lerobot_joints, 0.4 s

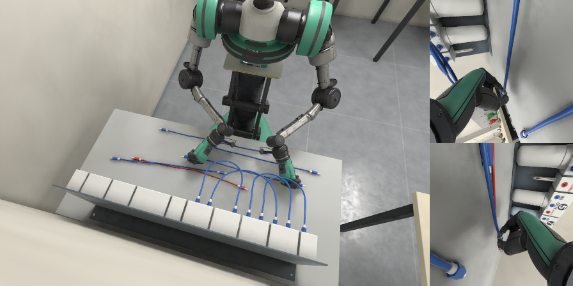R joints 29 16 -50 89 -32 -93 20, 511 -184 35, 3 -80 -60, 100 6 -3, 0, tips 9 37 123, 16 59 125, 7 44 64, -10 41 57, -21 40 52. L joints 21 31 -39 98 -25 -83 16, 511 311 35, 3 80 -59, -100 6 4, 1, tips 18 -37 124, 15 -60 126, 6 -45 63, -10 -43 56, -22 -42 51. Torso joints 302. Base. Camera 890 66 1022, -43 -14 -89, -27 96 -2
{"right_j1.pos": 28.9, "right_j2.pos": 15.6, "right_j3.pos": -50.4, "right_j4.pos": 89.2, "right_j5.pos": -31.7, "right_j6.pos": -93.3, "right_j7.pos": 20.4, "right_grip.pos": 0, "right_thumb_x.pos": 8.8, "right_thumb_y.pos": 37.1, "right_thumb_z.pos": 123.0, "right_index_x.pos": 15.6, "right_index_y.pos": 59.3, "right_index_z.pos": 125.4, "right_middle_x.pos": 6.6, "right_middle_y.pos": 44.0, "right_middle_z.pos": 63.7, "right_ring_x.pos": -9.9, "right_ring_y.pos": 41.2, "right_ring_z.pos": 56.7, "right_little_x.pos": -21.2, "right_little_y.pos": 40.3, "right_little_z.pos": 51.9, "left_j1.pos": 21.1, "left_j2.pos": 30.7, "left_j3.pos": -38.7, "left_j4.pos": 97.5, "left_j5.pos": -25.3, "left_j6.pos": -83.2, "left_j7.pos": 16.0, "left_grip.pos": 1, "left_thumb_x.pos": 17.7, "left_thumb_y.pos": -36.5, "left_thumb_z.pos": 124.4, "left_index_x.pos": 15.5, "left_index_y.pos": -59.9, "left_index_z.pos": 125.9, "left_middle_x.pos": 6.3, "left_middle_y.pos": -45.1, "left_middle_z.pos": 62.6, "left_ring_x.pos": -10.2, "left_ring_y.pos": -43.4, "left_ring_z.pos": 56.2, "left_little_x.pos": -22.4, "left_little_y.pos": -42.1, "left_little_z.pos": 51.0, "t1.pos": 301.8, "forward.pos": 0.0, "left.pos": 0.0, "turn_left.pos": 0.0}

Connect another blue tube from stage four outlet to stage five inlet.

{"right_j1.pos": 24.7, "right_j2.pos": 23.8, "right_j3.pos": -50.2, "right_j4.pos": 109.2, "right_j5.pos": -28.8, "right_j6.pos": -95.5, "right_j7.pos": 12.0, "right_grip.pos": 0, "right_thumb_x.pos": 18.7, "right_thumb_y.pos": 58.7, "right_thumb_z.pos": 114.4, "right_index_x.pos": 20.0, "right_index_y.pos": 34.7, "right_index_z.pos": 114.7, "right_middle_x.pos": 6.6, "right_middle_y.pos": 44.8, "right_middle_z.pos": 62.4, "right_ring_x.pos": -10.1, "right_ring_y.pos": 43.3, "right_ring_z.pos": 55.5, "right_little_x.pos": -21.4, "right_little_y.pos": 41.5, "right_little_z.pos": 50.7, "left_j1.pos": 15.2, "left_j2.pos": 39.0, "left_j3.pos": -36.0, "left_j4.pos": 115.7, "left_j5.pos": -19.9, "left_j6.pos": -84.8, "left_j7.pos": 10.1, "left_grip.pos": 0, "left_thumb_x.pos": 18.4, "left_thumb_y.pos": -63.5, "left_thumb_z.pos": 112.5, "left_index_x.pos": 20.8, "left_index_y.pos": -31.0, "left_index_z.pos": 113.1, "left_middle_x.pos": 6.2, "left_middle_y.pos": -45.1, "left_middle_z.pos": 62.3, "left_ring_x.pos": -10.4, "left_ring_y.pos": -42.7, "left_ring_z.pos": 56.0, "left_little_x.pos": -22.0, "left_little_y.pos": -42.4, "left_little_z.pos": 51.2, "t1.pos": 302.1, "forward.pos": 0.1, "left.pos": 0.1, "turn_left.pos": 0.0}
